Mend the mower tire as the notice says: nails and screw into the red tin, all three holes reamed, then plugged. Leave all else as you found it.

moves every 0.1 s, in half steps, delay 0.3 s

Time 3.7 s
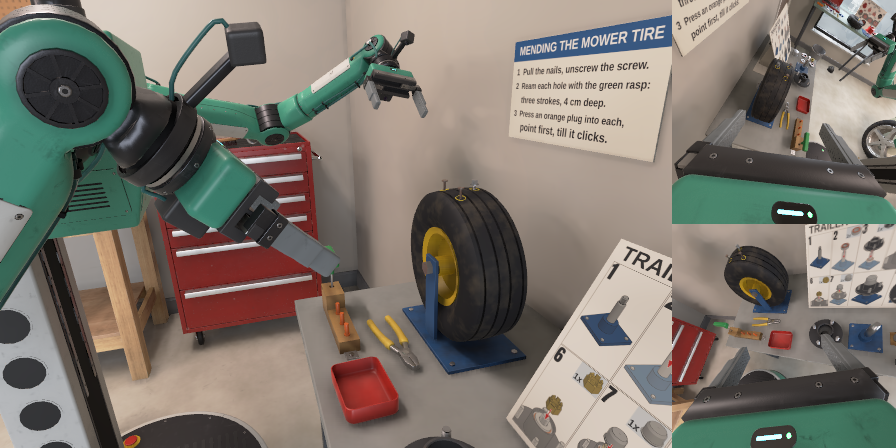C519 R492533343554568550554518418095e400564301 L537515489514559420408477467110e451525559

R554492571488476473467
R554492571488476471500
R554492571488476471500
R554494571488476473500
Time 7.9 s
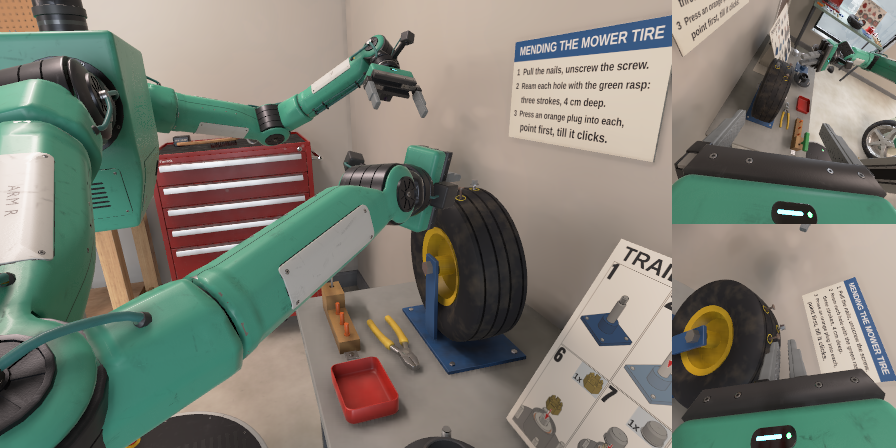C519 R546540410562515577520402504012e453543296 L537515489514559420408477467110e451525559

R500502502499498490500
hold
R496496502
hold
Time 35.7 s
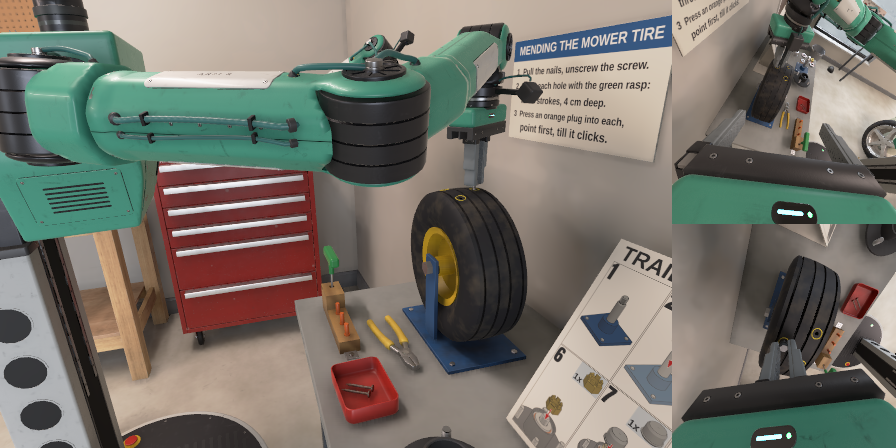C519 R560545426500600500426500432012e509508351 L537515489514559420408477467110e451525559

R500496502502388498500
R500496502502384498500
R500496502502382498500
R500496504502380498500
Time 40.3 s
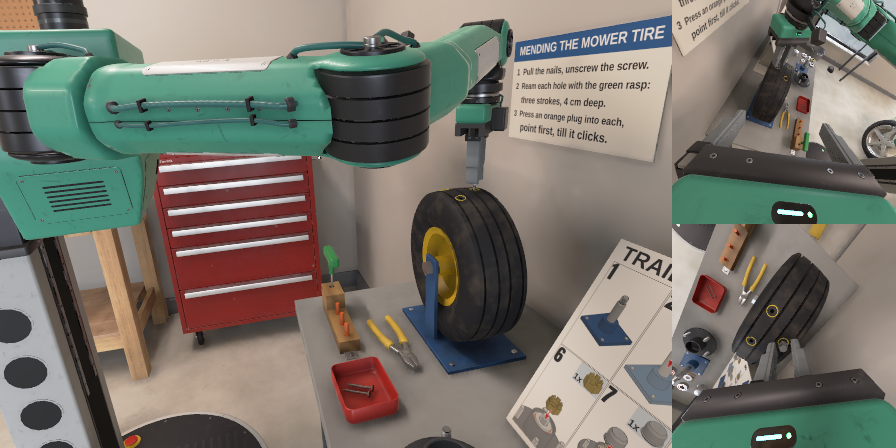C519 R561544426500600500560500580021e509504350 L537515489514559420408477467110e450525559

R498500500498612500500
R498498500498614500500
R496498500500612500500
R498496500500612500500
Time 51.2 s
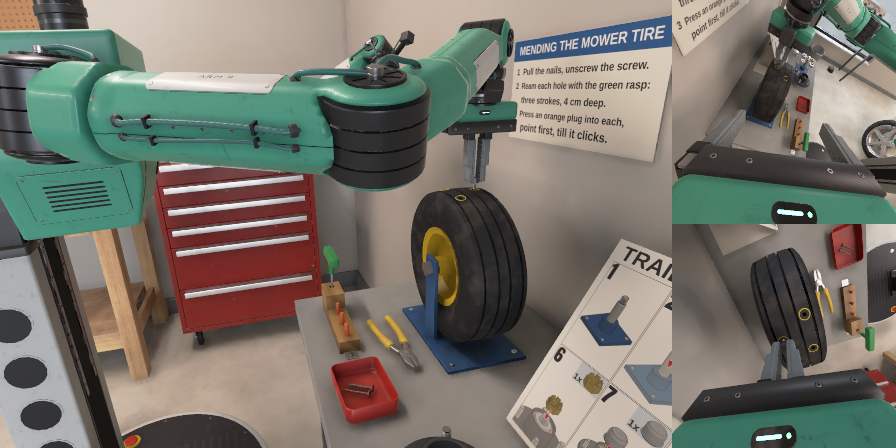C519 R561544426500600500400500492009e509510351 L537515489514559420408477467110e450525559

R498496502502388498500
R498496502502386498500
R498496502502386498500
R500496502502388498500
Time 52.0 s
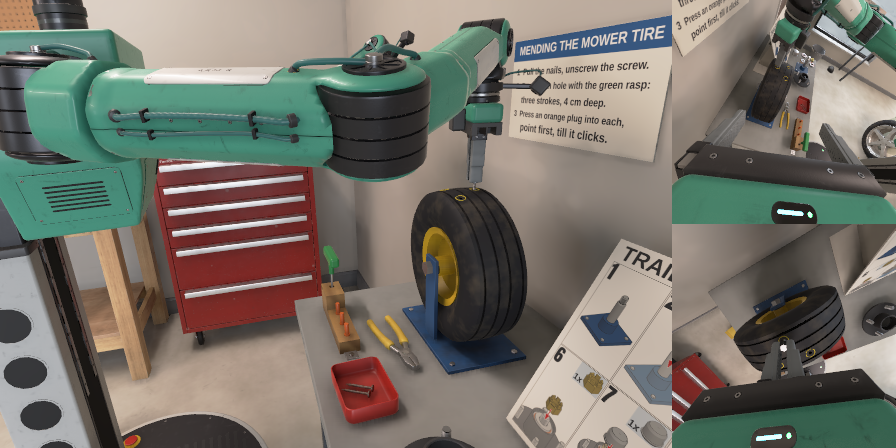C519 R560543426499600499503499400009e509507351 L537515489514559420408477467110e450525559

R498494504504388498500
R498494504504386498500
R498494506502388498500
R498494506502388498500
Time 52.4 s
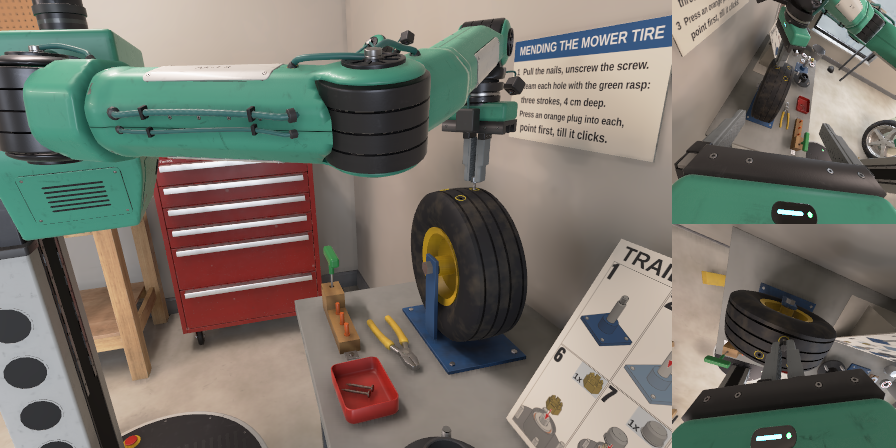C519 R560543426499600499575500434009e509506351 L537515489514559420408477467110e450525559

R498494506504386498500
R496494506504386500500
R496494506502386498500
R496494506502386498500
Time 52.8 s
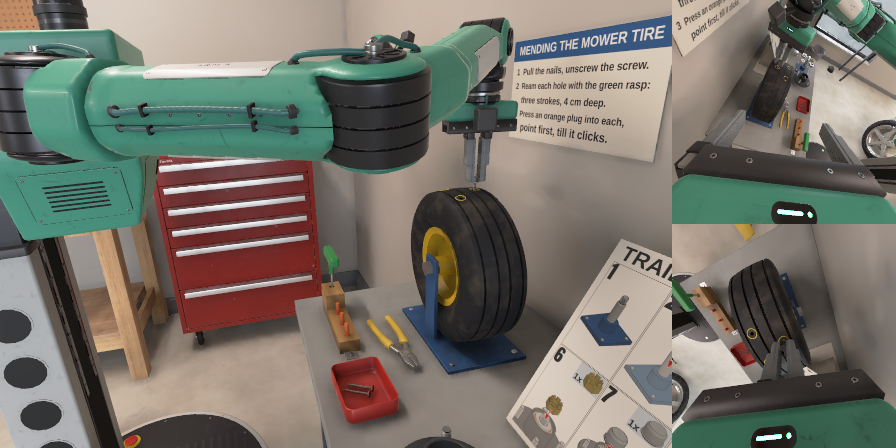C519 R561543426500600499600500508009e509505351 L537515489514559420408477467110e450525559

R496492506504388500500
R496492506502386500500
R494492506502386498500
R494492506502386498500
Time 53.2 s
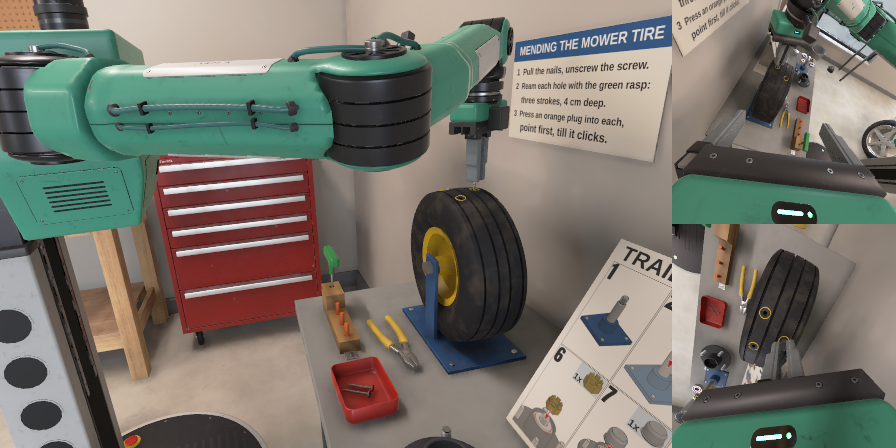C519 R561543426500600499564500577009e509505350 L537515489514559420408477467110e450525559

R494492504502386500500e503490508
R494492504502388500500
R494492504502418500500
R494492504502462500500
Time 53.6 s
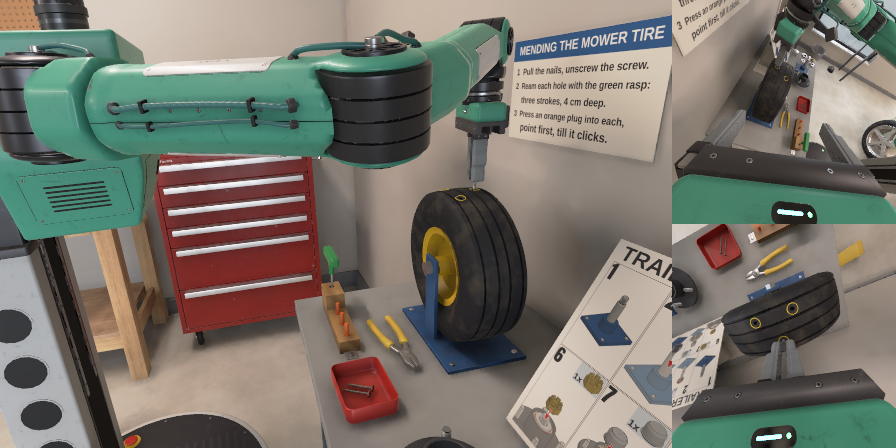C519 R561543426500600499488501599009e509504350 L537515489514559420408477467110e450525559

hold
hold
R496496502500500500500
hold
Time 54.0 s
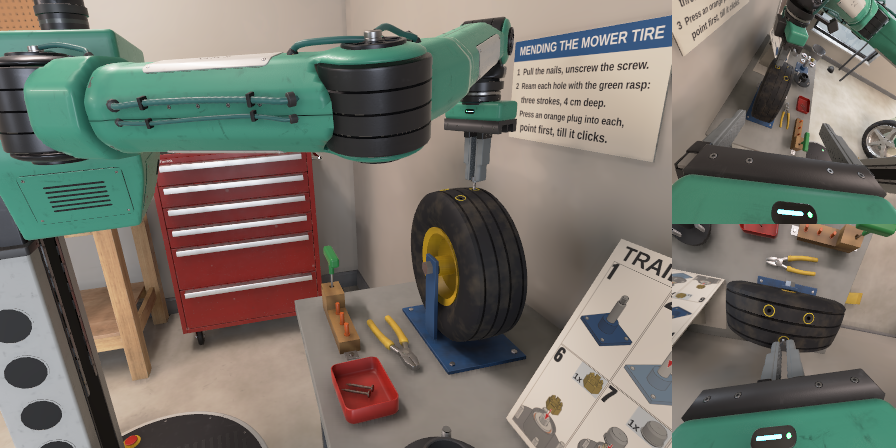C519 R561543426500600500445500583009e509503350 L537515489514559420408477467110e450525559

hold
hold
R498498500500500500500
hold
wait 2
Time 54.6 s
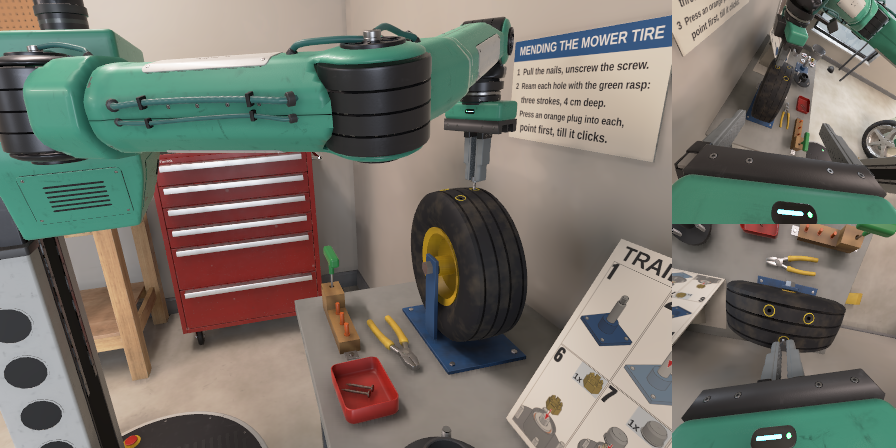C519 R561543426500600499445501583009e509503350 L537515489514559420408477467110e450525559

R498498500500500500513
hold
hold
hold
R496498500500502500500
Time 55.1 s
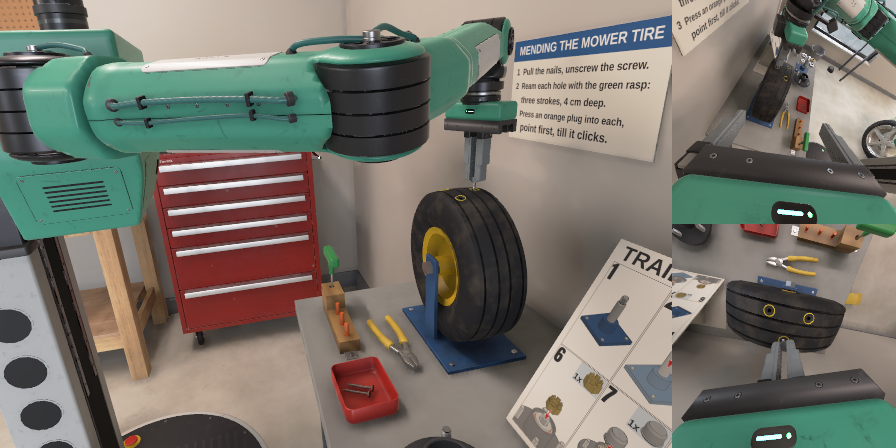C519 R561543426500600499445500583017e509503350 L537515489514559420408477467110e450525559

R496496502500536500500
R494494502500580500500
R494494502500606500500
R496496500500612500500
R498498500500612502500
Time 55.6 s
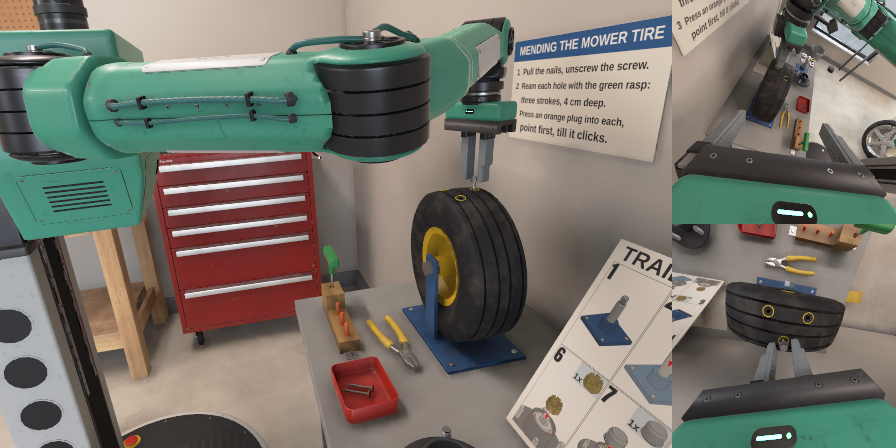C519 R561543426500600499453500588022e509503350 L537515489514559420408477467110e450525559

R498498500500614502500
R498498500498612502500
R498498500498614500500
R496498500500614500500
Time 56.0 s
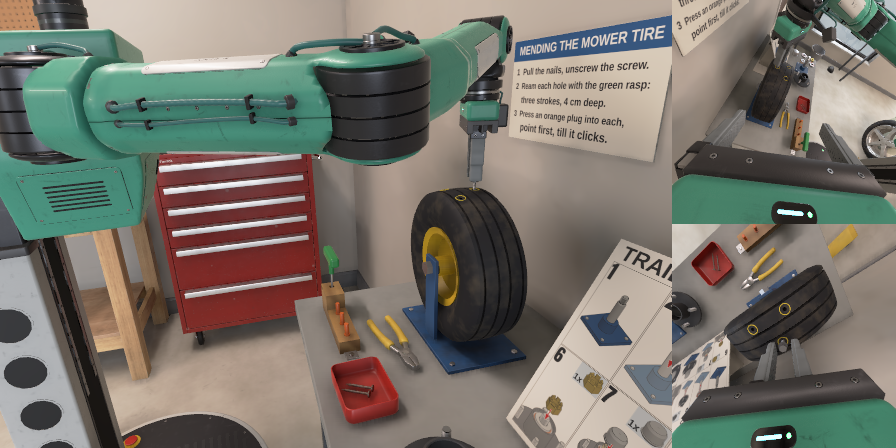C519 R560543426500600500527500596022e509503350 L537515489514559420408477467110e450525559

R496498500500612500500
R498498500500612502500
R498498500498614502500
R498498500498612500500
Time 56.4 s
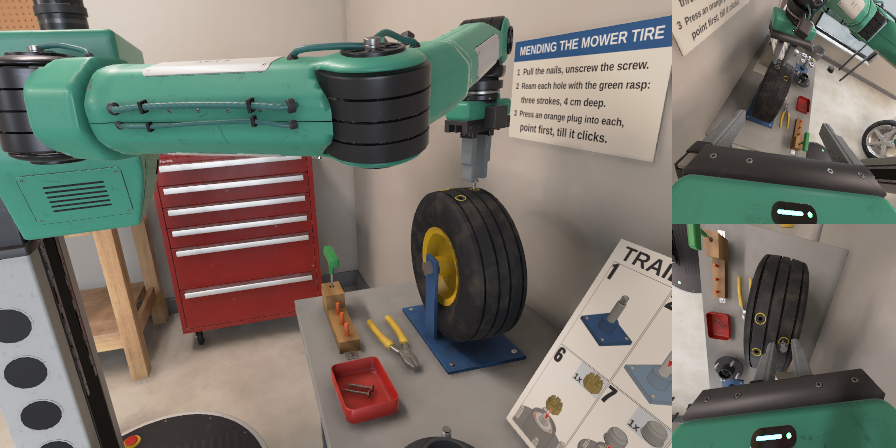C519 R560543426500600500588500547022e509504350 L537515489514559420408477467110e450525559

R498498502498612500500
R498498500500614500500
R498498500500612500500
R496498500500612502500
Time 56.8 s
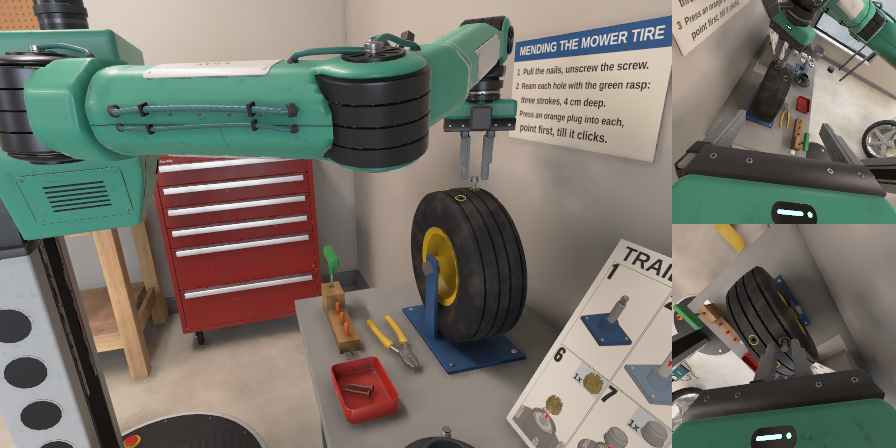C519 R560543426500600500595500469022e509505351 L537515489514559420408477467110e450525559

R496498500500612502500
R498498500498612502500
R498498500498612502500
R498500502498612500500
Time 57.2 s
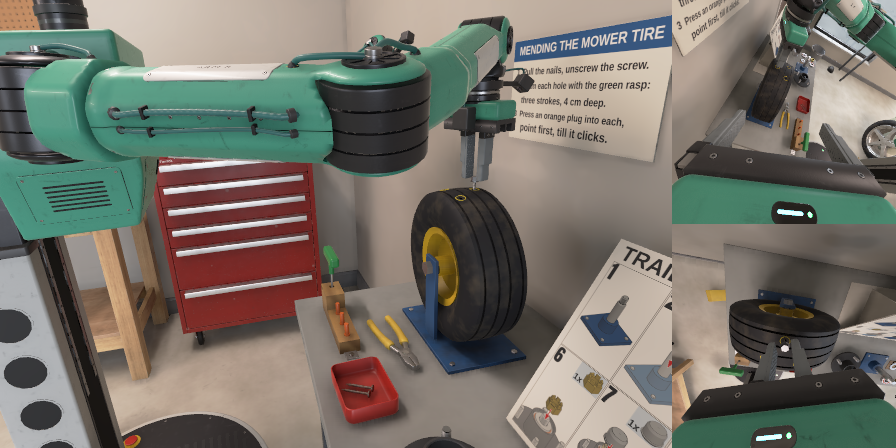C519 R560543426500600500543500410022e509506351 L537515489514559420408477467110e450525559

R496500500498612500500
R496498500500612500500
R498498500500612502500
R498498500500612502500
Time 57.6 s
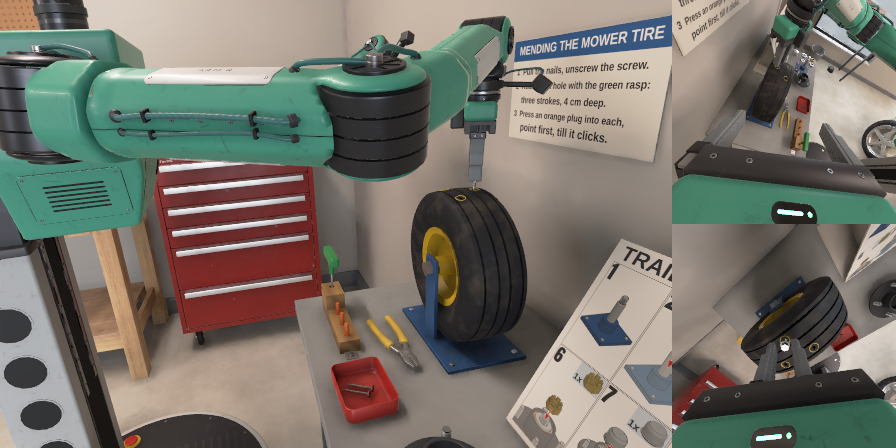C519 R561543426500600500464500407022e509507351 L537515489514559420408477467110e450525559

R498498500498608502500
R496498500498576500500
R498498502500532500500
R498498500500508500500
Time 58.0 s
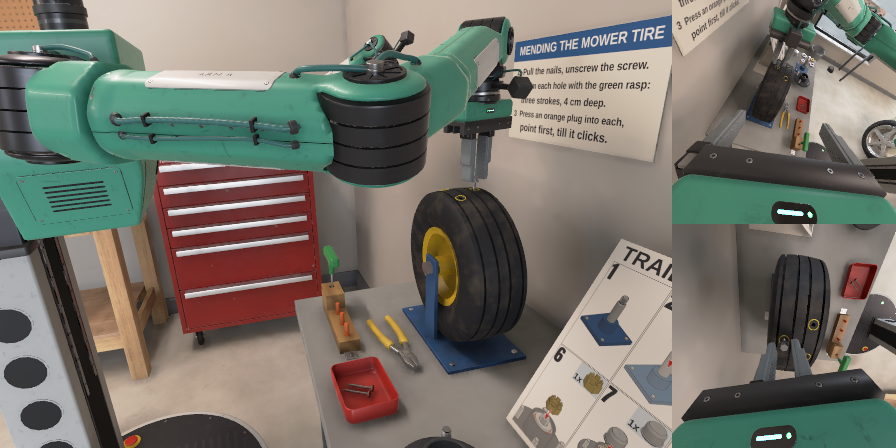C519 R561543426500600500408500461022e509509351 L537515489514559420408477467110e450525559

hold
hold
R496498500500498500478
hold
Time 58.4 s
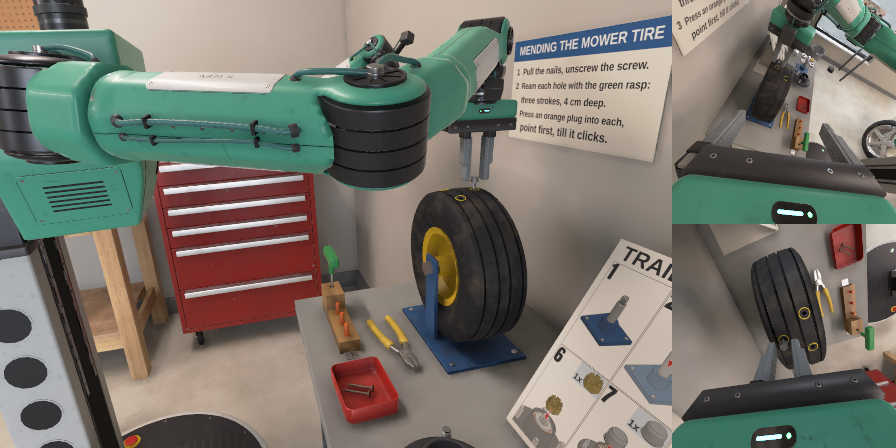C519 R561543426500600500400500494022e509509352 L537515489514559420408477467110e450525559

hold
hold
R498498500500498500500
R498498500500464500500
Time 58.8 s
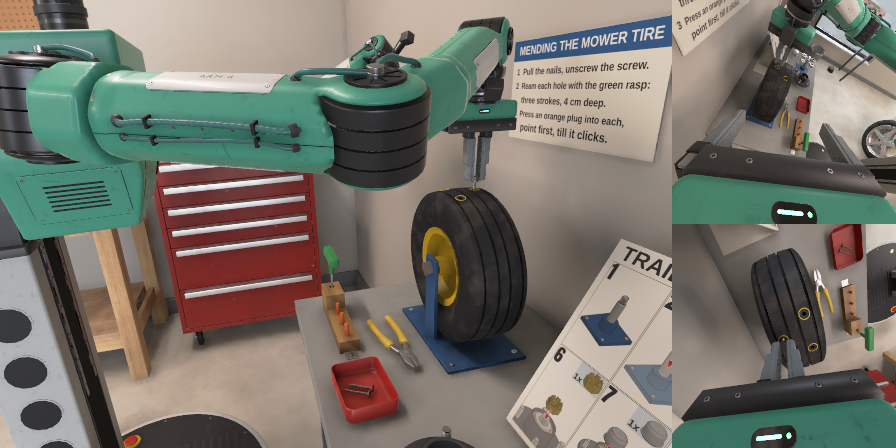C519 R561543426500600500400500494009e509509352 L537515489514559420408477467110e450525559

R498498500500422498500
R498496500502396498500
R498496500502390498500
R498496500502386498500
R498496502502388498500
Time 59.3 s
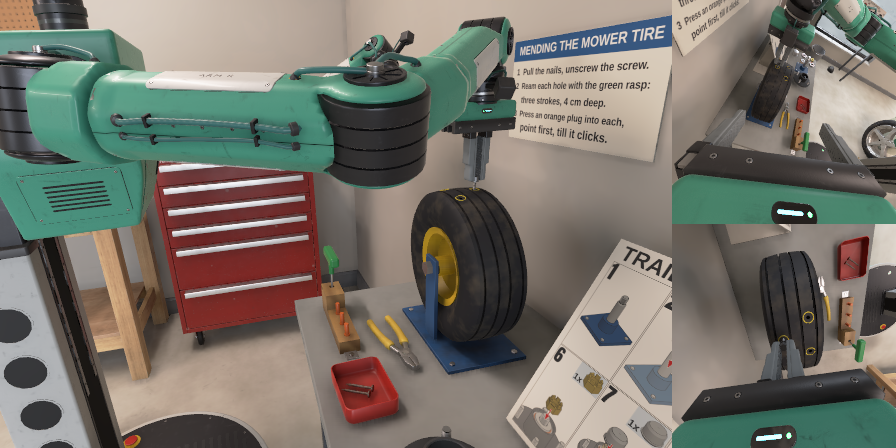C519 R560543426500600500405500468009e509509352 L537515489514559420408477467110e450525559

R500496502502388498500
R500496502502388498500
R500496502502388496500
R500496502502386496500
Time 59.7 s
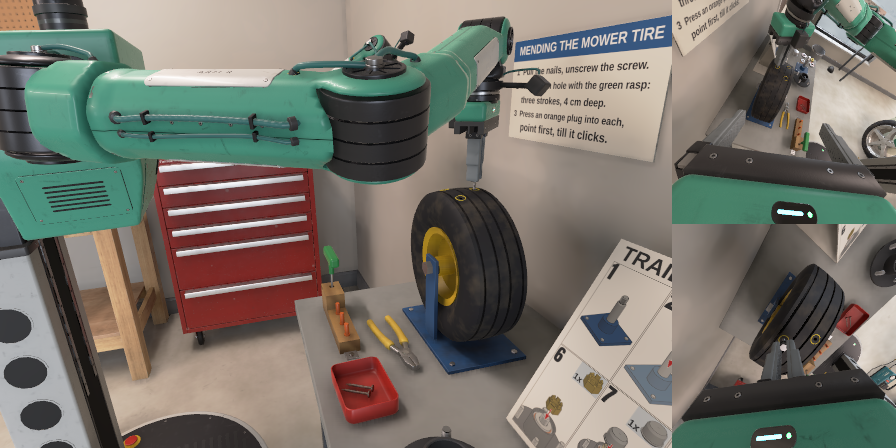C519 R560543426499600500456499410009e509508351 L537515489514559420408477467110e450525559

R500494504502386498500
R500494504502386498500
R500494504504388498500
R500494506504388498500
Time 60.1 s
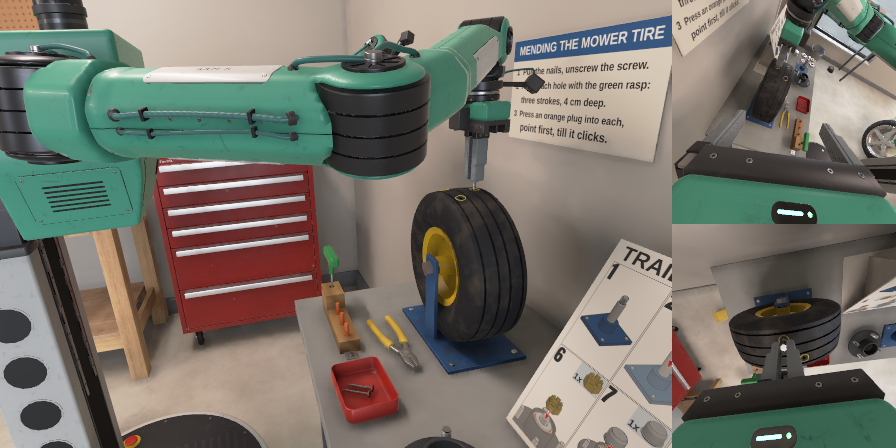C519 R560543426500600499533499406009e509507351 L537515489514559420408477467110e450525559

R498494506504388498500
R498494506502388498500
R498494506502388498500
R496494506502388498500
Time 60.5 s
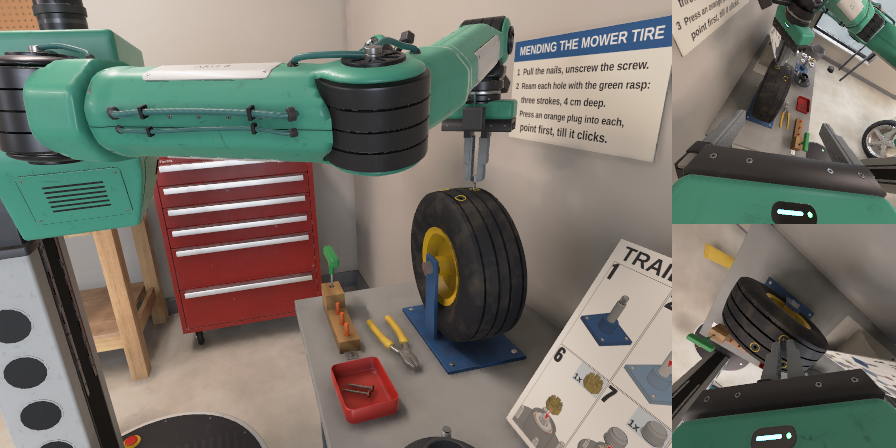C519 R560543425500600499591500458009e509506351 L537515489514559420408477467110e450525559

R496494506504388500500
R496492506504388500500
R496492506502388500500
R494492506502388498500
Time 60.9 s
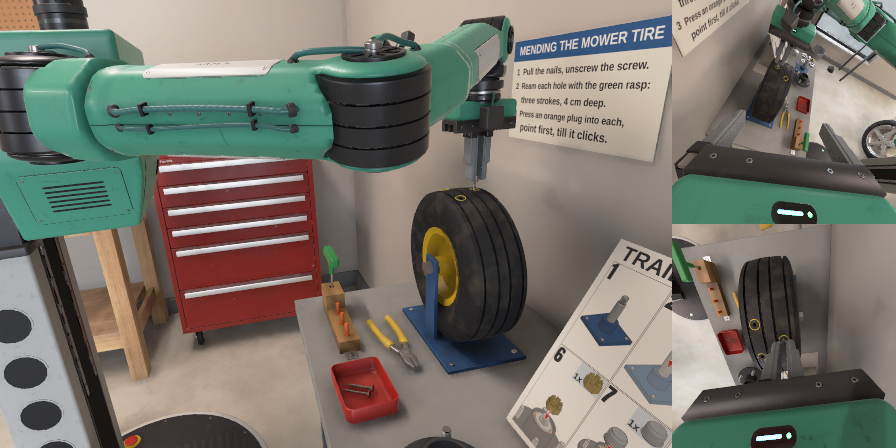C519 R561543425500600499594500535009e509505350 L537515489514559420408477467110e450525559

R494496506502390498500
R496496504502392500500
R498496502502424500500
R498496502502466500500
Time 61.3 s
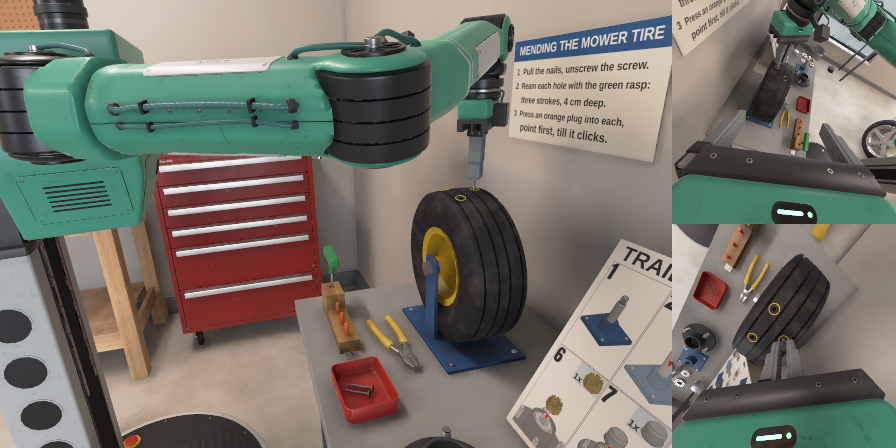C519 R561542426500600499539500592009e509504350 L537515489514559420408477467110e450525559

hold
hold
R496470504504508502500
R494446504508516502500
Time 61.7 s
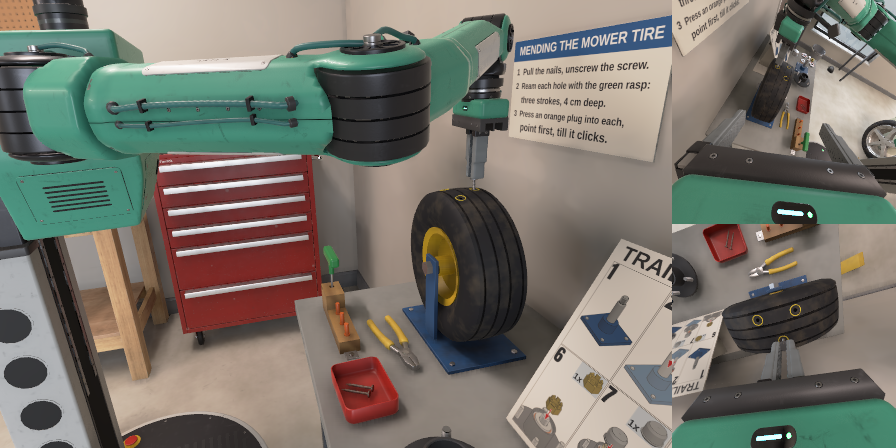C519 R561542426500600500487500599009e509504350 L537515489514559420408477467110e450525559

R486440497510522503500
R473454486510524505500e493484478 Le504498496
R450474471510528507500
R427490457512532507500
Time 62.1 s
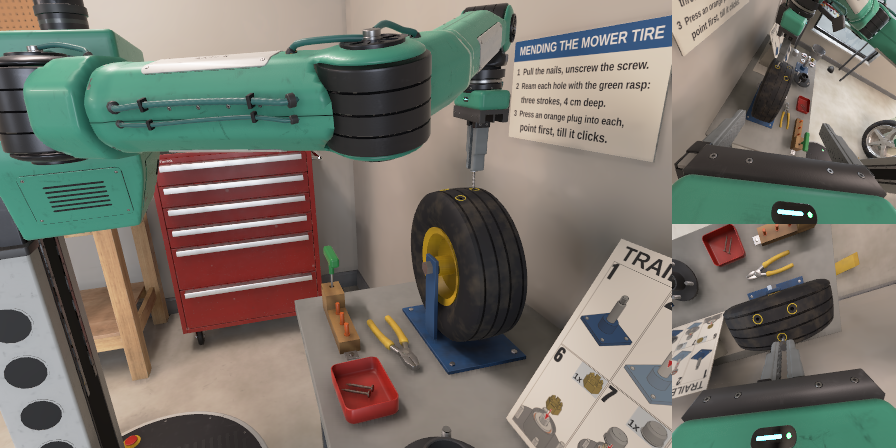C519 R560537427499600503492497600009e509502350 L537515489514559420408477467110e450525559

R411500446514534507500
R405500444516536507500
R407506444515538509500
R409512446515538509500
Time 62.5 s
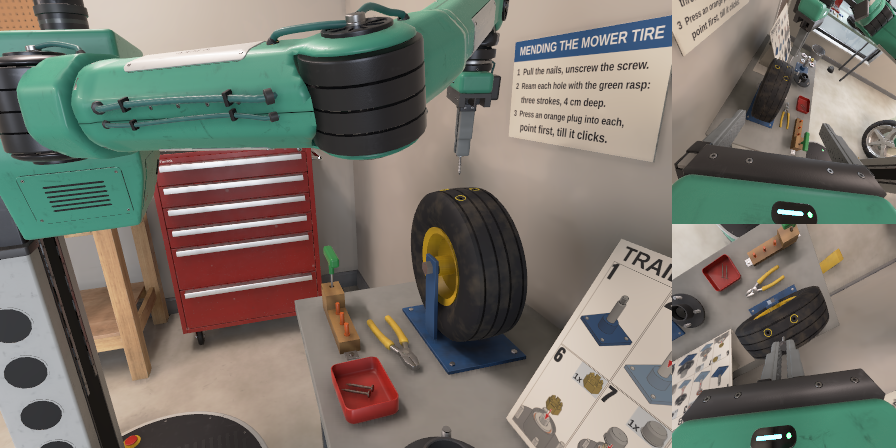C519 R551531422497599510512490599009e505501339 L537515489514559420408477467110e450524559

R421524449515536509500
R429538452513536509500
R443550454514536507500
R451564455516538507500
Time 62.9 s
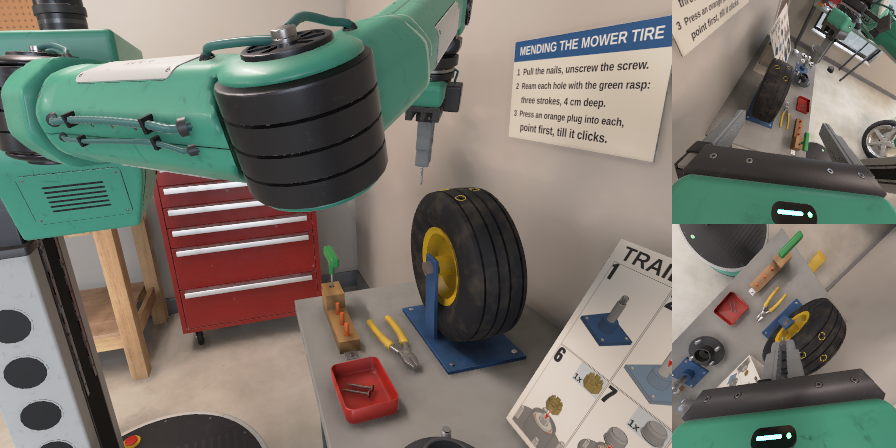C519 R533532410497597523538480590009e493505319 L537515489514559420408477467110e450524559

R461576457516538507500
R469586458516536507500
R474592460514536507500
R478594461514538507500
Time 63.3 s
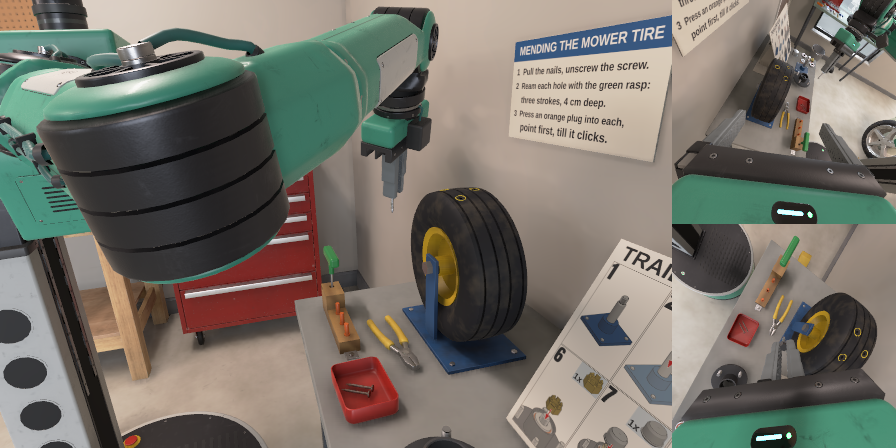C519 R521542401500594533561473575009e477508302 L537515489514559420408477467110e450524559

R478594461516538507500
R478594461516538507500
R478596463514538507500
R482594467514536505500
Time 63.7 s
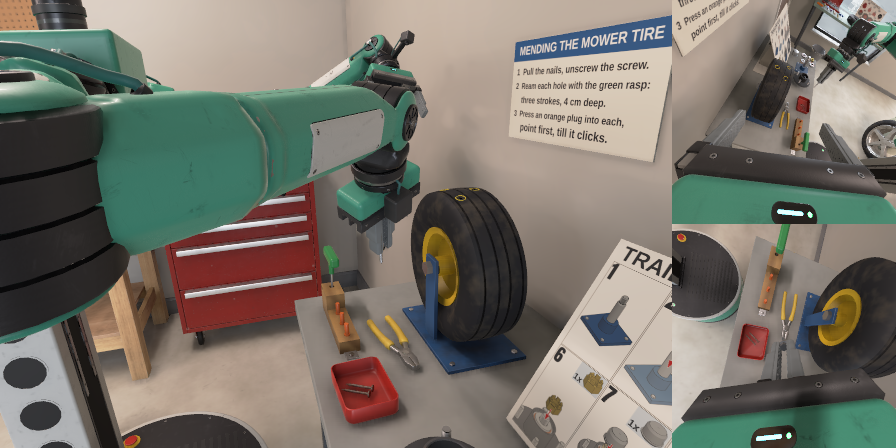C519 R515562392506590542580470553009e461508291 L537515489514559420408477467110e450524559

R488588475514534505500
R493584482512532505500
R496570494510524505500
R498552500508518502500
